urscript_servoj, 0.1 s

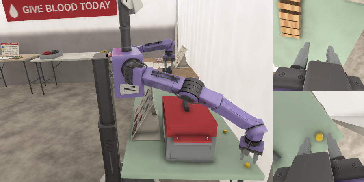R joints 85 42 44 45 -24 -57 -52, 600 -456 50, 13 16 -98, 77 -64 0, 42. L joints 65 84 124 118 -45 -124 -25, 418 380 318, 1 0 -100, -98 18 0, 45. Torso joints 780. Base. Camera -1 -1137 724, 8 93 -36, 99 -10 -5
servoj([1.4806, 0.7363, 0.7680, 0.7792, -0.4174, -0.9971, -0.8993]) # right
rq_move(142) # right
servoj([1.1406, 1.4745, 2.1708, 2.0550, -0.7785, -2.1617, -0.4285]) # left
rq_move(132) # left
set_torso([0.780])
set_base([0.000, 0.000, 0.0000])

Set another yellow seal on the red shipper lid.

servoj([1.3792, 0.6838, 0.8056, 0.6620, -0.3716, -0.9969, -0.9540]) # right
set_base([0.000, 0.000, -0.0002])
